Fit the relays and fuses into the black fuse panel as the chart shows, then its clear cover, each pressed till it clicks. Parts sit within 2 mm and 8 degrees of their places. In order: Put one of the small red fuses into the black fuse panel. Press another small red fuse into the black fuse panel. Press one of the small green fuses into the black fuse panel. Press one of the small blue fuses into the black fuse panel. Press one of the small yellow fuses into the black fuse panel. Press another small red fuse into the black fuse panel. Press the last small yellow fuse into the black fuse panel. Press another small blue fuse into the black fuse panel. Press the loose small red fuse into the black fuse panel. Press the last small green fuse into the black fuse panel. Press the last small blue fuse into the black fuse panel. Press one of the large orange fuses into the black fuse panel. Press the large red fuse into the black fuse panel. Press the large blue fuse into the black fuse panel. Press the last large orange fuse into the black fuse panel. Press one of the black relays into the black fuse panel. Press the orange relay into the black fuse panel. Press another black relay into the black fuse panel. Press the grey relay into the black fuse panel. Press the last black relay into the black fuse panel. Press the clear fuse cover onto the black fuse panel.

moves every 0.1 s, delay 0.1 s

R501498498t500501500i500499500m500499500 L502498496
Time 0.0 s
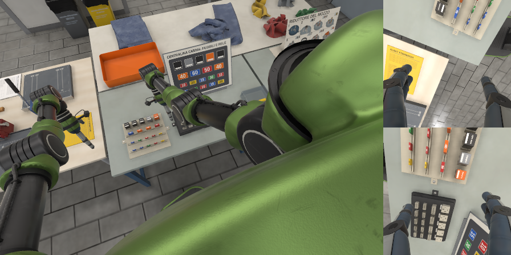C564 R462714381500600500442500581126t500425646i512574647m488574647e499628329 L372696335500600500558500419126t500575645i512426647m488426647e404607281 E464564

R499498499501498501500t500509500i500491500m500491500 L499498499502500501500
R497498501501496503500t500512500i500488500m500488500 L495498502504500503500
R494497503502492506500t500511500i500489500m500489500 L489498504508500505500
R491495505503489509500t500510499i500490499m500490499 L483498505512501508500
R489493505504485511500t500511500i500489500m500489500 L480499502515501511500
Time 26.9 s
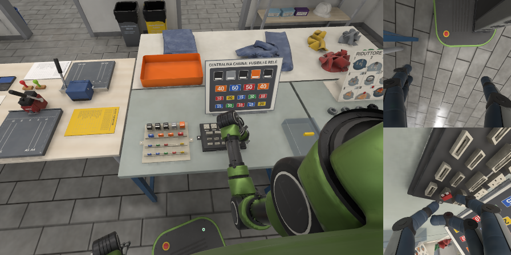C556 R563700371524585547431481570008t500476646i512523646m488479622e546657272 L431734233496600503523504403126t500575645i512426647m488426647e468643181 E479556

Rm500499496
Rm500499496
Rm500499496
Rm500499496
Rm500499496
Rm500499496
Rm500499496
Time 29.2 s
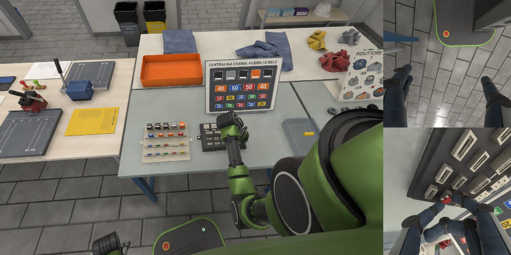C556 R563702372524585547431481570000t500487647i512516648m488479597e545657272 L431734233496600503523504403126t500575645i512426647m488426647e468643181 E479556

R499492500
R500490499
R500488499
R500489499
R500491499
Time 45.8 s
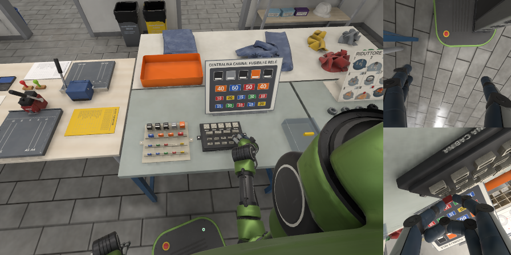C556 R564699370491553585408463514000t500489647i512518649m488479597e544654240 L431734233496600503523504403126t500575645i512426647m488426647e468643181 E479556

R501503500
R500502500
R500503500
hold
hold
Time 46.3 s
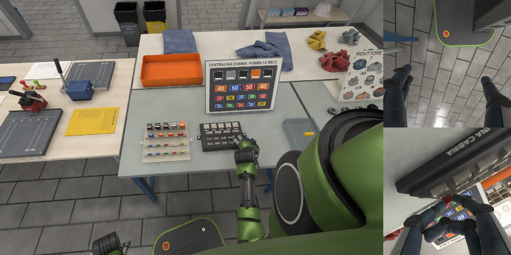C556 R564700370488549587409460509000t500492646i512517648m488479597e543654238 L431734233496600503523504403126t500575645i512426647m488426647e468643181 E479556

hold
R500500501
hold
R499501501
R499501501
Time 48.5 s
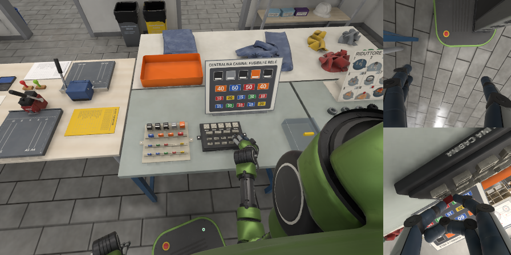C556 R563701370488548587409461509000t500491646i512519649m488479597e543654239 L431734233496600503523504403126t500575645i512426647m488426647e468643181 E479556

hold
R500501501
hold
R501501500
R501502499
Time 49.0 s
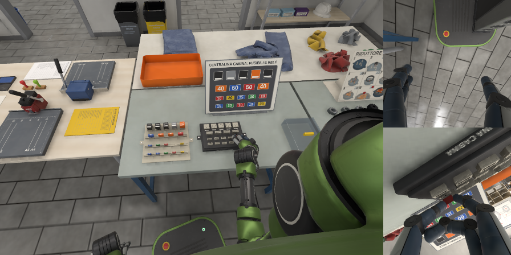C556 R564701370488548587409461509000t500491646i512519649m488479597e543654239 L431734233496600503523504403126t500575645i512426647m488426647e468643181 E479556

R501501498
R500501498
R500501498500500500500
R499502499
hold
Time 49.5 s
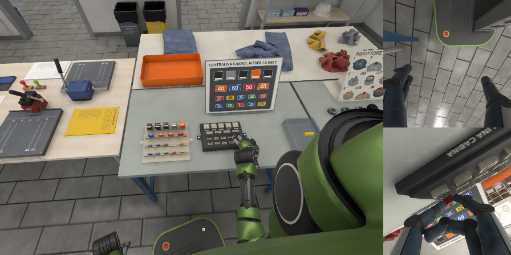C556 R564701370488548587409460509000t500491646i512519649m488479597e543654239 L431734234496600503523504403126t500575645i512426647m488426647e468643181 E479556

R499502500
hold
R500502501
hold
hold
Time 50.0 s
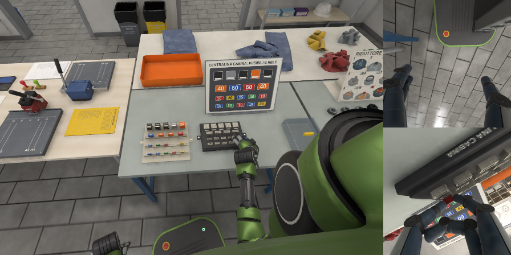C556 R564701370487548587409460509000t500491646i512519649m488479597e543654239 L431734234496600503523504403126t500575645i512426647m488426647e468643181 E479556

hold
R501501500500499502500
R502500501500498504500
R502499502500498504500
hold
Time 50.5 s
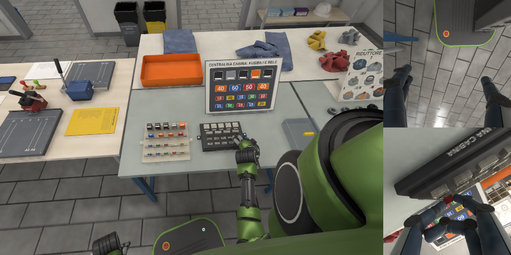C556 R564701370485548587410458508000t500491646i512519649m488479597e543654239 L431734234496600503523504403126t500575645i512426647m488426647e468643181 E479556

R500500502
R500501501
hold
hold
hold
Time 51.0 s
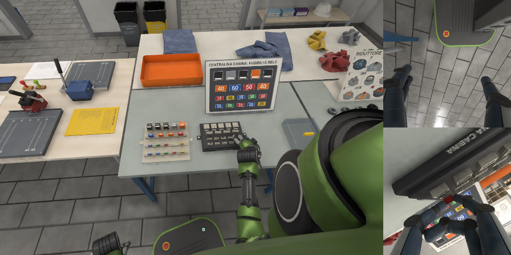C556 R564701371484547587410457507000t500491646i512519649m488479597e542654240 L431734233496600503523504403126t500575645i512426647m488426647e468643181 E479556

R500501500
hold
R500501499
hold
R500501499
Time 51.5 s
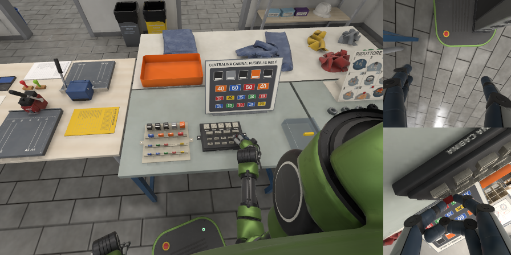C556 R564701371484547587410457507000t500491646i512519649m488479597e542654240 L431734233496600503523504403126t500575645i512426647m488426647e468643181 E479556

R500501499
hold
hold
R500501499
hold
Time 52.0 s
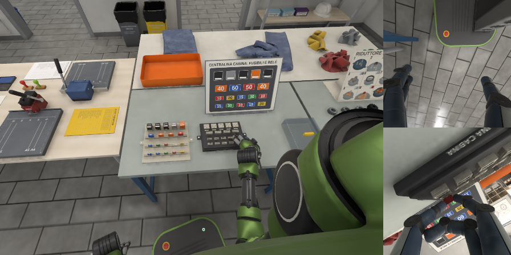C556 R564701370484547587410457507000t500491646i512519649m488479597e542654239 L431734233496600503523504403126t500575645i512426647m488426647e468643181 E479556

R500502499
hold
hold
hold
R500502500501500500500
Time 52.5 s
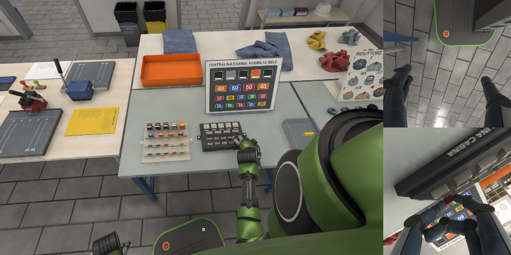C556 R564701370484547587410457507000t500491646i512519649m488479597e542654239 L431734234496600503523504403126t500575645i512426647m488426647e468643181 E479556

R500502500503500500500
R501502499504500500500
R501502499504500500500
R501503499504500500500
R501503499503500500500
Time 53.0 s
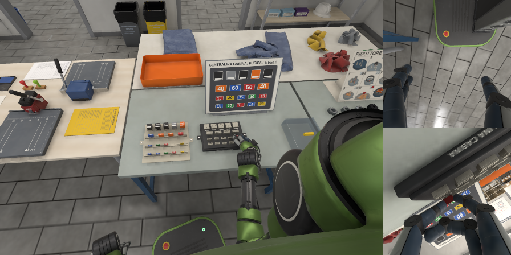C556 R564701370484543589410456505000t500491646i512520649m488479597e542654238 L431734234496600503523504403126t500575645i512426647m488426647e468643181 E479556

R500503499502500500500
R500503499
R500503500
R500504500
hold
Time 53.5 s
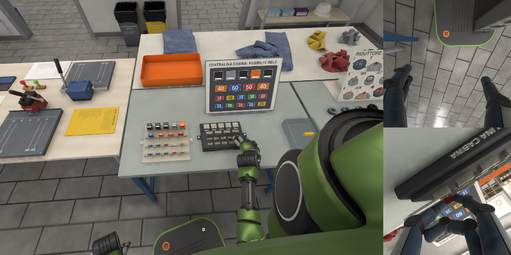C556 R564701370483541590410456504000t500492646i512520649m488479597e542654238 L431734234496600503523504403126t500575645i512426647m488426647e468643181 E479556

hold
hold
R500504500
hold
R500505500
hold
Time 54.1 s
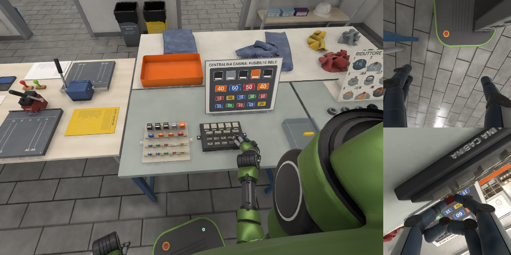C556 R564702370483541590410456503000t500492646i512520649m488479597e542654238 L431734234496600503523504403126t500575645i512426647m488426647e468643181 E479556

R500506500
hold
R500506499
R500506499
R500506499
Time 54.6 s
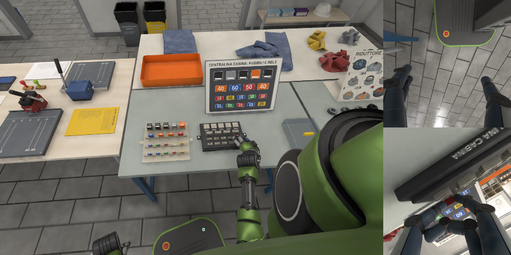C556 R564702370483540590410456503000t500492646i512520649m488479597e542654238 L431734234496600503523504403126t500575645i512426647m488426647e468643181 E479556

hold
hold
hold
R500504499
R500503499
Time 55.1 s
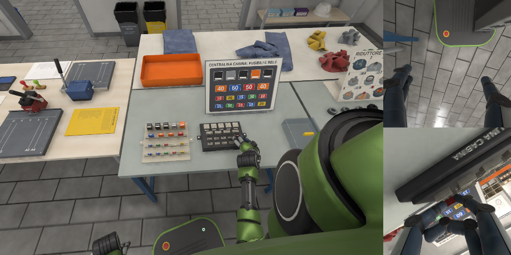C556 R564702370483540590410456503000t500492646i512520649m488479597e542654238 L431734234496600503523504403126t500575645i512426647m488426647e468643181 E479556

R500502499
hold
hold
R500502500
hold
hold
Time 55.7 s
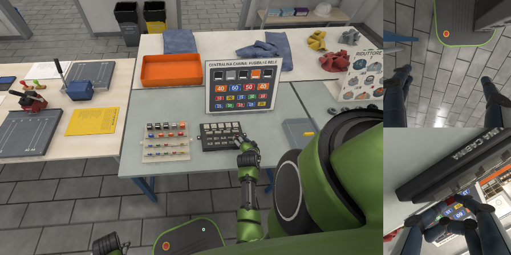C556 R564702370483541590410456504000t500492646i512520649m488479597e542654238 L431734234496600503523504403126t500575645i512426647m488426647e468643181 E479556

R500501499
R500500499
hold
R500500500
hold
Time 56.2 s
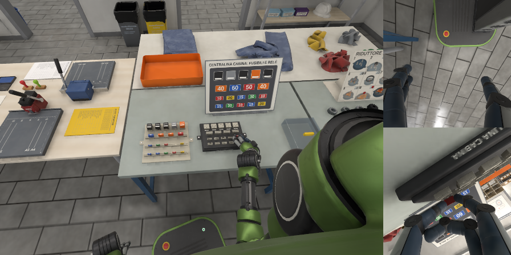C556 R564702370484541590410456504000t500492646i512520649m488479597e541654238 L431734233496600503523504403126t500575645i512426647m488426647e468643181 E479556

hold
Rt500491499i500507498
Rt500493498
Rt500493497
Rt500489499i500501498
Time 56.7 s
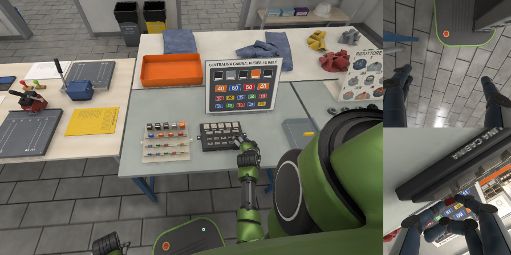C556 R564702370484541590410456504000t500489645i512522648m488479597e542654238 L431734233496600503523504403126t500575645i512426647m488426647e468643181 E479556

R499499500t500491501i500497499
Rt500494502i500496500
Ri500497500
Rt500500501i500498500
hold
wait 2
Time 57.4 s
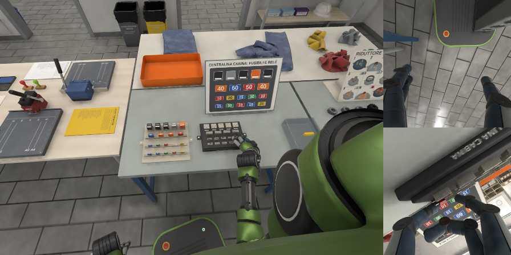C556 R564702370484541590410456504006t500477645i512522646m488479597e542654238 L431734233496600503523504403126t500575645i512426647m488426647e468643181 E479556

hold
hold
R500500500
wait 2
R500496500
R500492500
R500489500
R500489500499500500500
R500490500494499497500
R500491501488497493500
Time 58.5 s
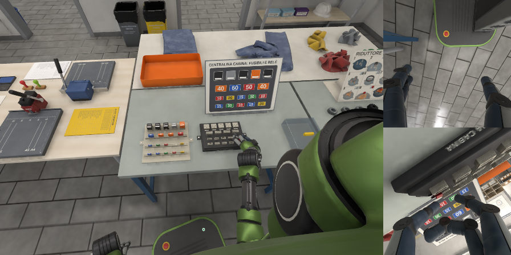C556 R564699370484542589410456504006t500477645i512522646m488479597e542654237 L431734233496600503523504403126t500575645i512426647m488426647e468643181 E479556

R500492501484496491500
R500492502482496490500
R500493501481496489500
R499493501480496489500
R499494501480496489500
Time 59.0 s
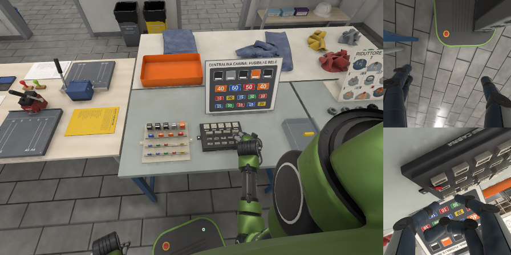C556 R564696370486563576405470508006t500477645i512522646m488479597e543655242 L431734233496600503523504403126t500575645i512426647m488426647e468643181 E479556

R499495502481496489500
R499496501481496489500
R498496501481496489500
R498498501480497489500
R498501501480497489500
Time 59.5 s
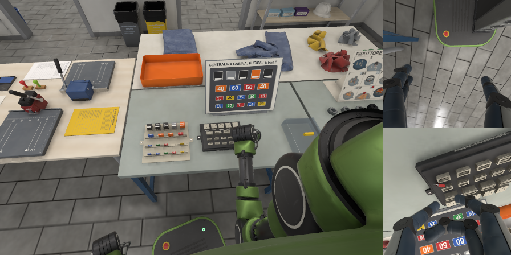C556 R564695370494583556401487508006t500477645i512522646m488479597e546657254 L431734233496600503523504403126t500575645i512426647m488426647e468643181 E479556

R498504501480497490500
R498505501480496490500
R499506501481496490500
R499505502481496489500
R499505501481496489500
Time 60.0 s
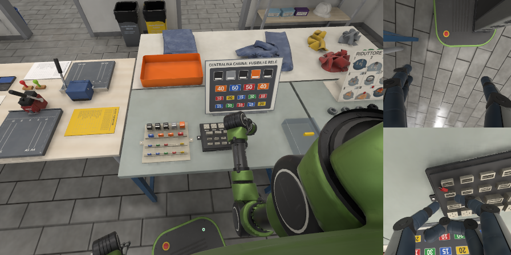C556 R564697370505595530400504505006t500477645i512522646m488479597e546657267 L431734233496600503523504403126t500575645i512426647m488426647e468643181 E479556

R498504502481496489500
R499503501480496489500
R499502502481496490500
R499501501487497493500
hold
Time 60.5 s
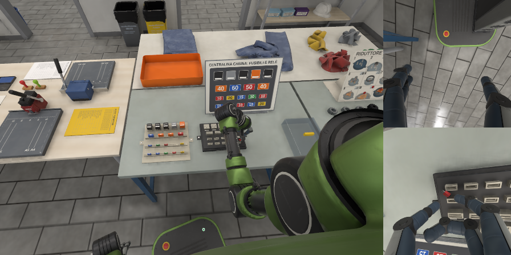C556 R564699370519598504402519496006t500477645i512522646m488479597e545656280 L431734233496600503523504403126t500575645i512426647m488426647e468643181 E479556

R500500499
hold
hold
hold
R500500499
R500502499
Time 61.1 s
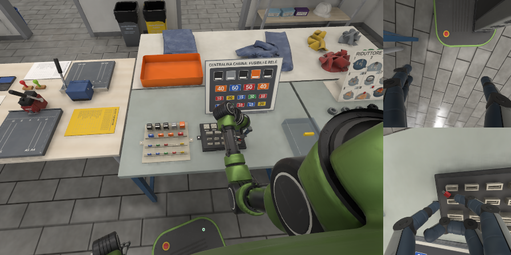C556 R564699370521598501402521494006t500477645i512522646m488479597e544655283 L431734233496600503523504403126t500575645i512426647m488426647e468643181 E479556

R500504499
R500506499
R500507499
R500507499
R501507499
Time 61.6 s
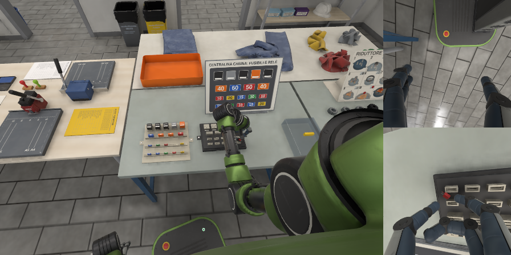C556 R564701370521598501402521494006t500477645i512522646m488479597e544655283 L431734233496600503523504403126t500575645i512426647m488426647e468643181 E479556

R502506499
R503504499
R504502500
R506500500
R507500500i500499501
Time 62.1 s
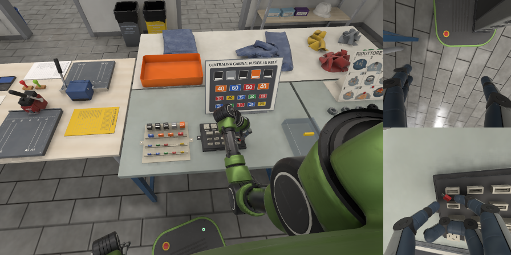C556 R565703370520598501402521494006t500477645i512521646m488479597e544655282 L431734233496600503523504403126t500575645i512426647m488426647e468643181 E479556

R508500499
R508500499i500499502
R508500499i500500502
R508500500i500501501
R508501500500500499500i500503501
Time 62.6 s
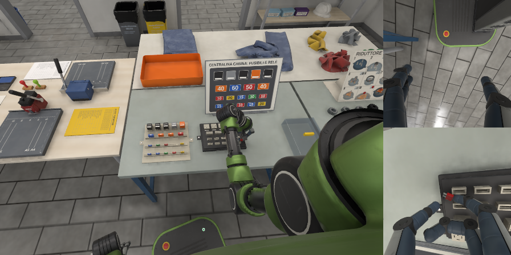C556 R568703370520598501402520494005t500477645i512520647m488479597e545655283 L431734233496600503523504403126t500575645i512426647m488426647e468643181 E479556

R507501500i500504500
R505501499i500505499
Ri500504498
R502501499
Ri500500499
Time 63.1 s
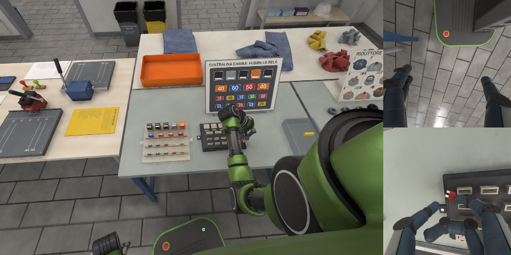C556 R570703370521598501402521494007t500477645i512523646m488479597e545655282 L431734233496600503523504403126t500575645i512426647m488426647e468643181 E479556

Ri500498501
Ri500494502
Ri500493502
R502500498i500493501
R507500497i500496501
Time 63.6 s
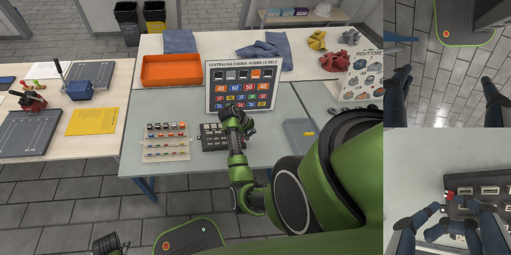C556 R570703370521598501402521494004t500477645i512518647m488479597e545655282 L431734233496600503523504403126t500575645i512426647m488426647e468643181 E479556

R514500496i500501501
R519499495i500507501
R522500494i500508499
R522499494
R519497495i500505499
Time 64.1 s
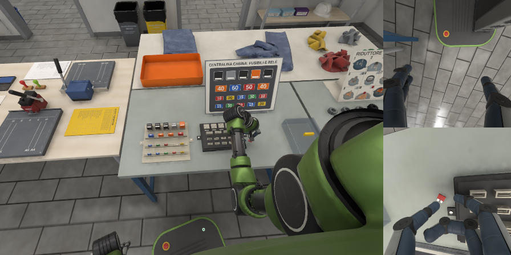C556 R576703369521598501402521494006t500477645i512521647m488479597e546655281 L431734233496600503523504403126t500575645i512426647m488426647e468643181 E479556

R515493496i500501500
R510489497i500498500
R507488498
R504491498
hold
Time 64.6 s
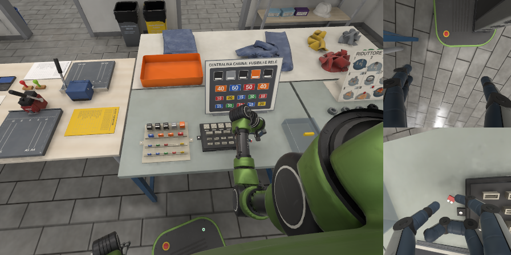C556 R581700367521598501402521494006t500477645i512522646m488479597e547656280 L431734233496600503523504403126t500575645i512426647m488426647e468643181 E479556

hold
hold
R499495500t500502500i500498500m500503513
R498490500t500505500i500496500m500535549
R492484499500496502500i500496500m500536547
R483483497499492504500t500505500i500496500m500532531
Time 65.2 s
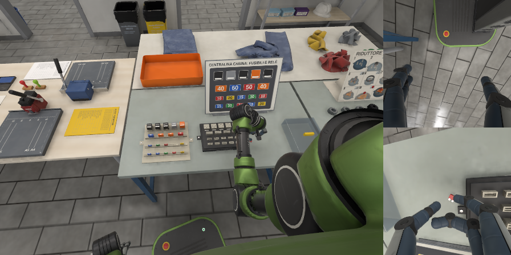C556 R581698367521598501402521494008t500480645i512519646m488491629e547656280 L431734233496600503523504403126t500575645i512426647m488426647e468643181 E479556

R470486494498489505500t500501500i500499500m500514508
R458491492498488506500t500505498i500497499m500501500
R446496490498488506500t500501500i500498500m500502501
R438499489498488506500t500503499m500499500
R434499488497488506500t500505498i500496499m500496499
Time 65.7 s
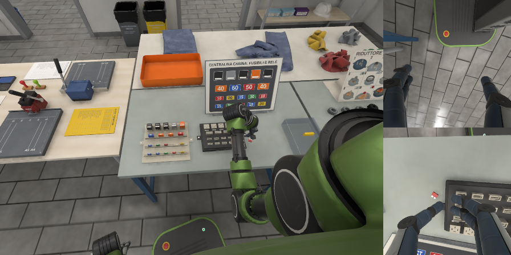C556 R566694365514599502403514479012t500485645i512515646m488513646e546656276 L431734233496600503523504403126t500575645i512426647m488426647e468643181 E479556

R433499488497487506500t500509497i500494498m500493498
R433500488497487506500t500498502i500500501m500502501
R433500489498487506500t500495502
R432500489498488507500
R432499488498488507500i500501500
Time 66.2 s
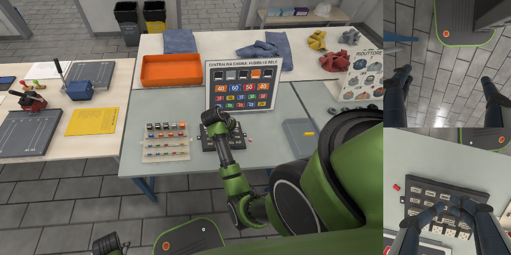C556 R539694361506600500408506461010t500486645i512514647m488513646e544657273 L431734233496600503523504403126t500575645i512426647m488426647e468643181 E479556

R432499488498488507500
R432500488498488506500m500501500
R433500489497488506500
R433500489497487506500
R433499489497487507500
